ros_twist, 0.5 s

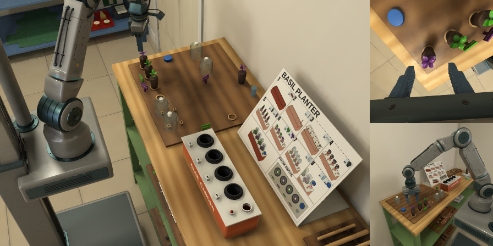R 427 359 141, 0 -1 -100, -49 -87 1, 55. Base. Camera 112 -1039 1174, 23 65 -73, 94 -35 -1

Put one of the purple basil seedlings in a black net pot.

twist: {linear: {x: 0.000, y: 0.006, z: -0.011}, angular: {x: 0.00, y: 0.00, z: 0.00}}
gripper: {position: 0.055}
cmd_vel: {linear: {x: 0.000, y: 0.000}, angular: {z: 0.000}}
